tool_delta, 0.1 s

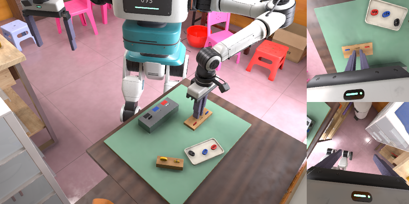R -366 458 772, 0 100 0, -98 0 19, 128. L 175 684 624, 0 100 0, -70 0 -71, 14. Base. Camera 728, 0 70 71, 100 0 0

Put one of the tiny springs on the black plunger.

R500500500 L500500503500500500500
